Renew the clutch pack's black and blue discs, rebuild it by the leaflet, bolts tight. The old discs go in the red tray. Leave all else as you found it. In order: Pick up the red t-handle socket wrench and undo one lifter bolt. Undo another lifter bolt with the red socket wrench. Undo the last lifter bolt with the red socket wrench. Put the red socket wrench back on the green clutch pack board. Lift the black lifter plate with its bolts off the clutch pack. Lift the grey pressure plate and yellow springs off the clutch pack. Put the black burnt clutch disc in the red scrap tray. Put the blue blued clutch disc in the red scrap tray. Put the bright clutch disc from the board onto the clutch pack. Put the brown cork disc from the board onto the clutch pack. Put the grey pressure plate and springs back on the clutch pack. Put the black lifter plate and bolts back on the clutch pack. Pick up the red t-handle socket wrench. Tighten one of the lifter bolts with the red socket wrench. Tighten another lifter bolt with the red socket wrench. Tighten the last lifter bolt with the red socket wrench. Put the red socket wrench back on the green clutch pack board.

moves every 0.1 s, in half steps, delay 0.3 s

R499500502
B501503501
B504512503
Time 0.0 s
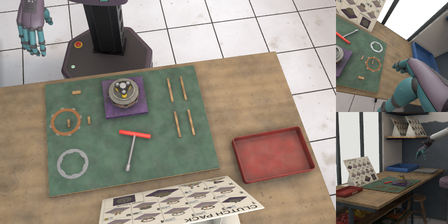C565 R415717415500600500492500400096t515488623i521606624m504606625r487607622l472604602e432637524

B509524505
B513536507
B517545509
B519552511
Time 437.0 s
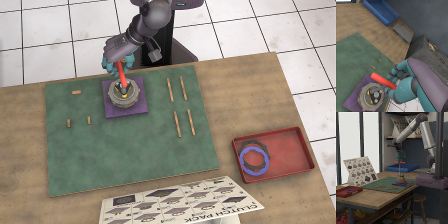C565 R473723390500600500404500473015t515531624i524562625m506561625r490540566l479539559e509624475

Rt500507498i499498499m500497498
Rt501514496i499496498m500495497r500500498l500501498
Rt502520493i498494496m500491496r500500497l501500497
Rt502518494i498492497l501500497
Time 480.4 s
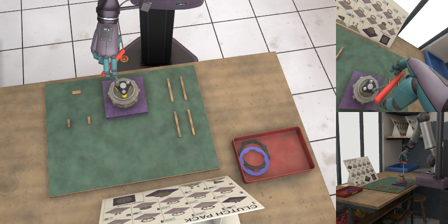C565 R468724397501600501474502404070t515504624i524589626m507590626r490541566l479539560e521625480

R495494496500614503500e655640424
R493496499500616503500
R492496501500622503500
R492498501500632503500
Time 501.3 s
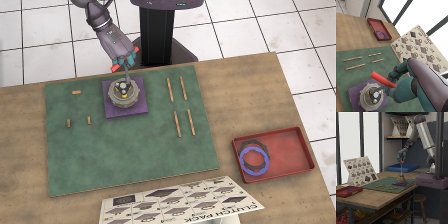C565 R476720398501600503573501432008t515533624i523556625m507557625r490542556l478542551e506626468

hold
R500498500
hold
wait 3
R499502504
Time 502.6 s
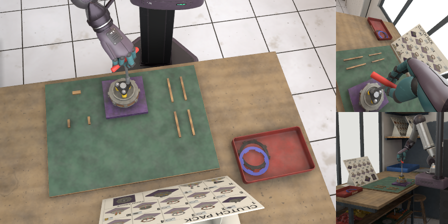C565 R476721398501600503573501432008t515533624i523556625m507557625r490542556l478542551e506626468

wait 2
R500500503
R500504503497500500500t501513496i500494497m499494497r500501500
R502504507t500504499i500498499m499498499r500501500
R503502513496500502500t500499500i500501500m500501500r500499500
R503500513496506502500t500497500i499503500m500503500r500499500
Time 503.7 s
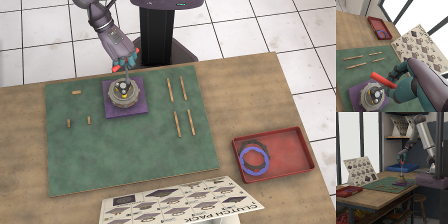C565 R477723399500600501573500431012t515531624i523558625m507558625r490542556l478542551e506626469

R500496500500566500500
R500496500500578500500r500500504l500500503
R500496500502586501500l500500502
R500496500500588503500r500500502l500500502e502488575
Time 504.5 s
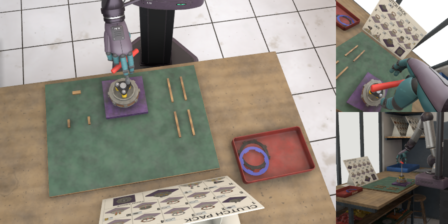C565 R477722399500600502515502401066t515506625i523588625m506587625r490541565l479539558e507621487

R500496494499582502500
R498494496497590503500
R498494496497596503500
R497494497497598503500
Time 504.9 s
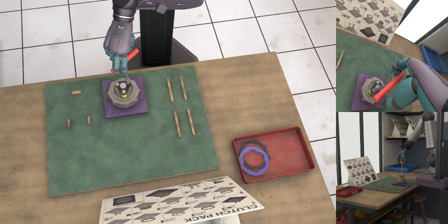C565 R477723398501600501465502406066t515506625i523588625m506587625r490541566l479539559e521623489

R497498497499598502500
R496500499500598500500
R494500500500598500500
R493500502500598500500
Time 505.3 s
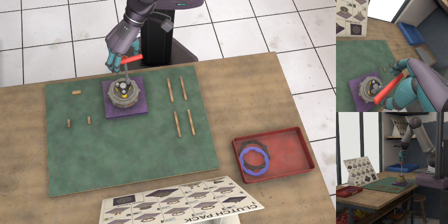C565 R477722398500600500423500437067t515506625i523588625m506587625r490541566l479539559e555643477

R493500502500598500500
R493500502500594500500
R495500503502570501500
hold
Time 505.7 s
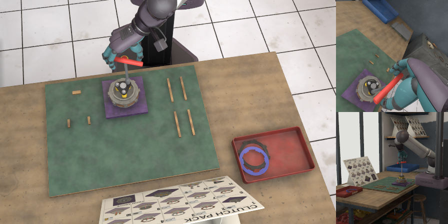C565 R477722397500600500402500480067t515506625i523588625m506587625r490541566l479539559e566660467

R497500503501516498500
hold
hold
hold
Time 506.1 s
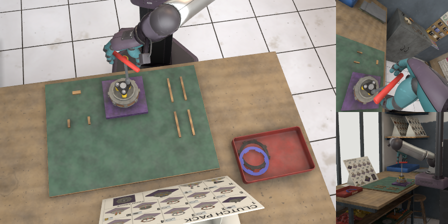C565 R476722397499600500403499522067t515506625i523588625m506587625r490541566l479539559e567672456

R499490502500452500500t500499500i500502500m500502500e507466542
R502482501498406499500e499416585
R502476504498376499500i500501500
R503478505500370500500
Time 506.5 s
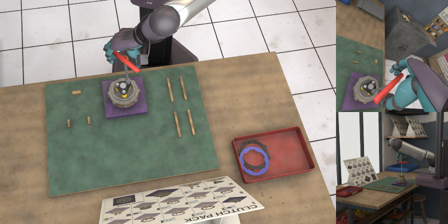C565 R476722397500600501403500524067t515506625i523588625m506587625r490541566l479539559e567671457

R502482504499376502500
R502484504499382502500e362338609
R500484506497386500500e342360595
R500490506497388500500e328384578
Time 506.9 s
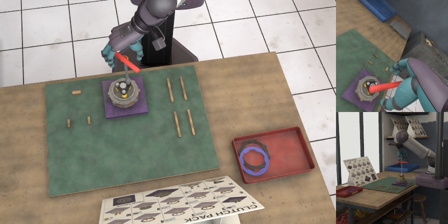C565 R477719397501600501405501468069t515505625i523589625m506589625r490541566l479539559e563655470

R499494507497388500500e314406563
R499500507499390502500e303426551
R498500506499402502500
R496496505497414500500
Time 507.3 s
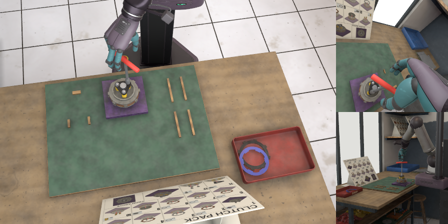C565 R477716398501600501445501417069t515505625i523589625m506589625r490541566l479539559e540631486

R497492503496424499500
R499494504497424500500
R499496504498410499500e508516416
R499498504498390499500
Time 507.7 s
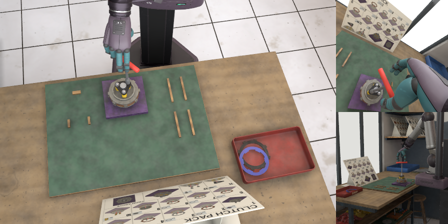C565 R477717399500600502498502400069t515505625i523589625m506589625r490541566l479539559e512621492

R496500505498370499500
R495500503500358497500e483548352
R493508505500352497500
R492518506503352497500
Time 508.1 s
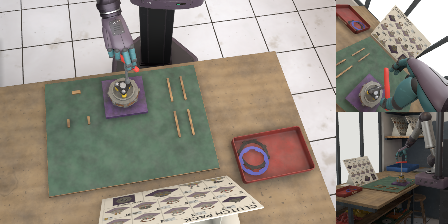C565 R477716399499600501546501411069t515505625i523589625m506589625r490541566l479539559e511622481

R495530506503416497500e480542418
R498536506503508497500e502512478
R502530504501588498500e525482539
R505518504500632500500e533460585
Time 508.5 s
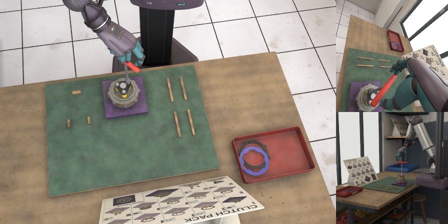C565 R477717399499600499596501472069t515505625i523589625m506589625r490541566l479539559e507630460

R504506501500646500500e536452616
R503502500500652500500
R501500498500642500500e523462631
R500500497498626499500
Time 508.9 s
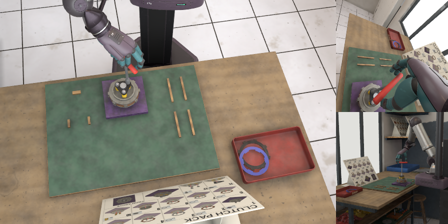C565 R477722399500600500587501451069t515505625i523589625m506589625r490541566l479539559e509629461

R498500499499612502500e531488581
R498500496499608502500e576508543
R498498496497608503500
R500494494497608503500e682570476
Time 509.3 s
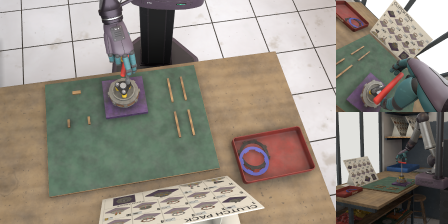C565 R477722399500600502526502403069t515505624i523589625m506589625r490541566l479539559e513623481

R500492494496608505500e697598461
R500492494497610503500e682616451
R495496496497612503500e657628444
R494496498499618502500e635646426
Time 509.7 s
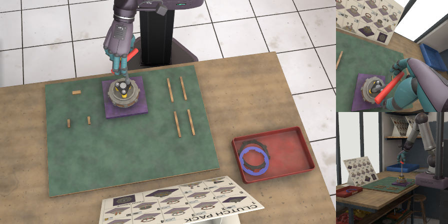C565 R477723399501600502466502406069t515505624i523589625m506589625r490541566l479539559e531627484

R491498498500624503500
R490498499502632501500
R492500501502638501500
R493500502500610500500
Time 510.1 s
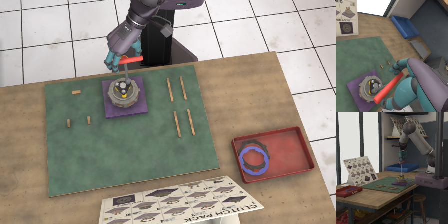C565 R477722398501600500413501451069t515505625i523589625m506589625r490541566l479539559e563653472

R495500503502568501500
R496500505
hold
hold
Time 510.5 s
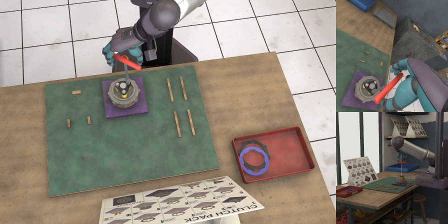C565 R476722397500600500401500512069t515505624i523589625m506589625r490541566l479539559e568671458

hold
R500492500498452499500
R502484501498406499500e499412588
R505478504498374499500e476366618
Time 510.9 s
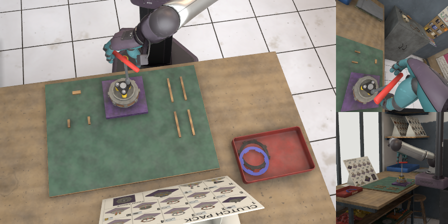C565 R476722397500600501403500525069t515505624i523589625m506589625r490541566l479539559e567674455

R502478507500370500500
R502480504499376502500
R500482506499384502500e362334609
R500484506497390500500e331350601
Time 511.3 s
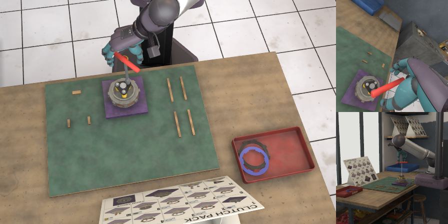C565 R477720397501600501401501486069t515505624i523589625m506589625r490541566l479539559e566662465

R500488506497390500500e312374585
R499496507498386499500e299400569
R499500507500388500500e301428550
R498498506497400500500e341456528
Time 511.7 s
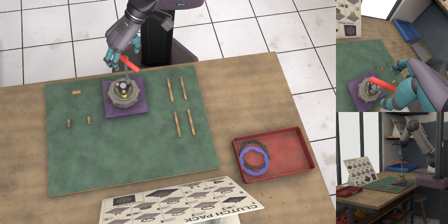C565 R477717398501600501437501422069t515505625i523589625m506589625r490541566l479539559e539630487

R497494503497412500500
R497492503494422500500
R499494504497424500500
R499496504498410499500
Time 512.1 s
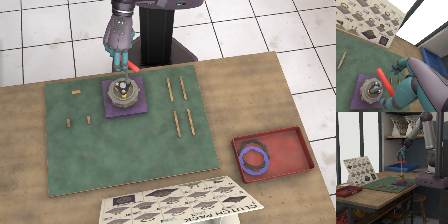C565 R478717399501600502486502401069t515505624i523589625m506589625r490541566l479539559e516622492

R499500504498390499500e508528381
R495500503498370499500
R495502503500358497500
R493508505500352497500e471556358
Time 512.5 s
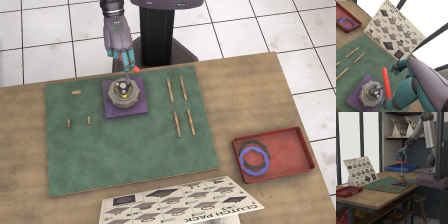C565 R477716399499600501531501405069t515505625i523589625m506589625r490541566l479539559e510621486

R492518506501352496500e469560369
R495528506501416496500
R499536504503508497500
R502530504501590498500e521480544
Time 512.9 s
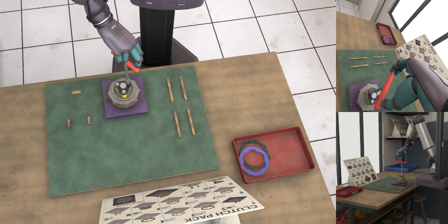C565 R477716399499600500593501462069t515505625i523589625m506589625r490541566l479539559e507630460

R505518504502632501500e535462586
R504506501500646500500e539454616
R503502500500650500500
R501500498500642500500
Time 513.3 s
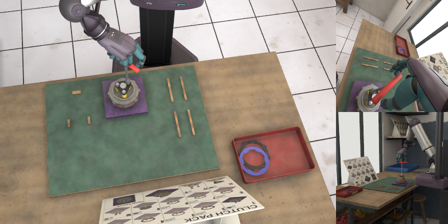C565 R477721399500600500595500469069t514505624i523589625m506589625r490541566l479539559e507631458

R498500499500628500500e517472613
R498500499499614502500e533488582
R498500496499608502500e580508541
R498498496497606503500
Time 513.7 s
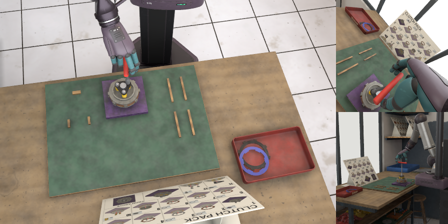C565 R477722399500600502534501406069t514505624i523589625m506589625r490541566l479539559e513623481

R500494494497606503500e682570476
R500492494496608505500e697598461
R500492494497610503500e682616451
R495494496497612503500e657628444
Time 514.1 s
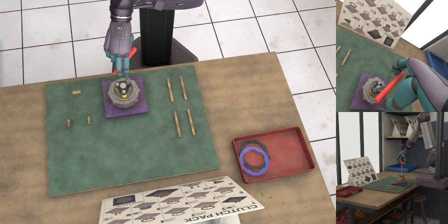C565 R477723399501600502473502404069t514505624i523589625m506589625r490541566l479539559e531627484

R494496498499618502500e637648427
R491498498499624502500
R490500499500634503500
R492500501502638501500
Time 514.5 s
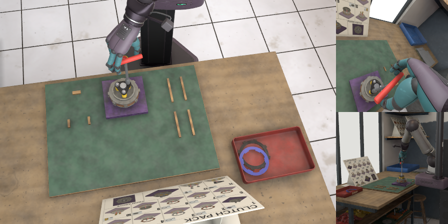C565 R477722398501600501428501431069t514505624i523589625m506589625r490541566l479539559e552641478

R493500502502610501500
R495500503500566500500
hold
hold
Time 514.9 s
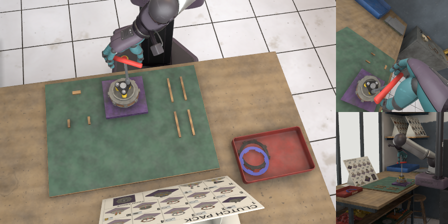C565 R477722397500600500400500496069t514505624i523589625m506589625r490541566l479539559e568667462

hold
hold
R500492500501454498500
R502484501501406498500
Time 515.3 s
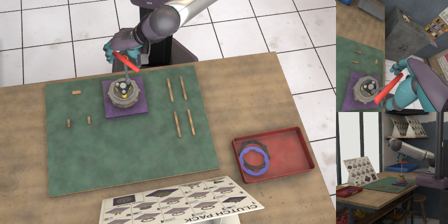C565 R476722398500600500403500524069t514505624i523589625m506589625r490541566l479539559e567674455

R502478504500376500500
R502478507499370502500e438338623
R502480504499376502500e398332618
R502484504499384502500e363338607
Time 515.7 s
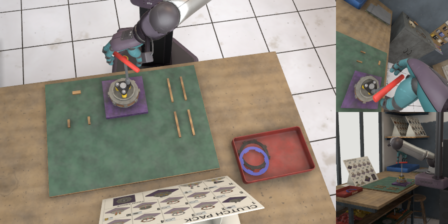C565 R476721397501600501400501505069t515505624i523589625m506589625r490541566l479539559e567668460

R502484504497390500500e331352599
R500488506497390500500e312374585
R499494507498386499500e299400569
R499500507500386500500e301428550
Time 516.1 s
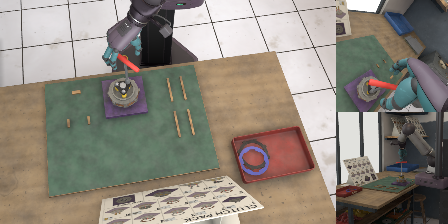C565 R477718397501600501421501438069t515505624i523589625m506589625r490541566l479539559e554641479

R498498506497398500500e339456527
R497494503496412499500
R497492503496422499500
R499496504497422500500
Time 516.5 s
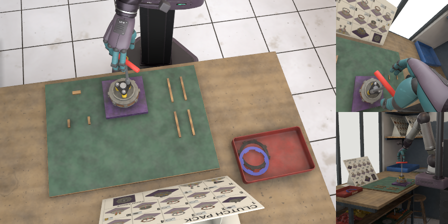C565 R478717398501600502473502404069t515505624i523589625m506589625r490541566l479539559e523623491

R499498504497406500500
R498500506498386499500e505528382
R495500503498368499500
R493500505500358497500
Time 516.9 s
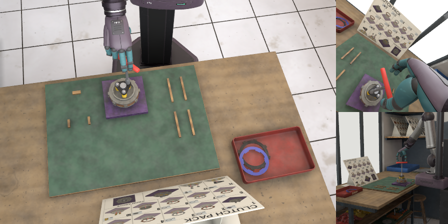C565 R477716399500600501526501403069t515505624i523589625m506589625r490541566l479539559e510621485

R493508505500352497500e471556361
R492518506503356497500e470560373
R495530506503426497500e485540422
R499538504503518497500e503508487
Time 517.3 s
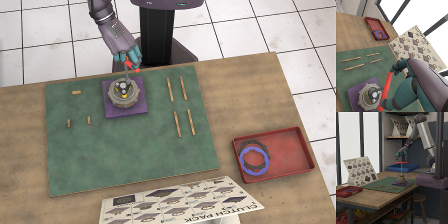C565 R477716399499600500578501437069t515505624i523589625m506589625r490541566l479539559e509626469

R502530504501596498500e523476548
R505516504500634500500e533458591
R504504501500646500500e536452619
R503500500500650500500
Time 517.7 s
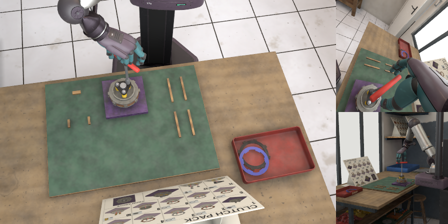C565 R477721399500600500597500475069t514505624i523589625m506589625r490541566l479539559e507631458

R501500498500640500500
R500500497499626502500e518474612
R498500499499612502500e537490578
R498500496499606502500
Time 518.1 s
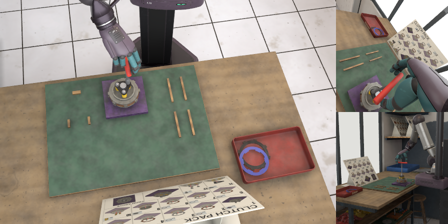C565 R477722399500600501558501418069t514505624i523589625m506589625r490541566l479539559e512625472

R498498496499606502500
R500494494497608503500e687572474
R500492494496610505500e699602458
R500492494496610505500e682620451
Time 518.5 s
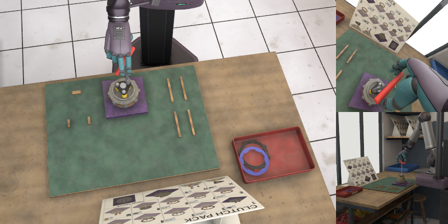C565 R477723399501600502494502400069t514505624i523589625m506589625r490541566l479539559e517623486

R495494496497612503500e655630442
R494496498499618502500e634650424
R491498498499624502500
R490500499502634501500
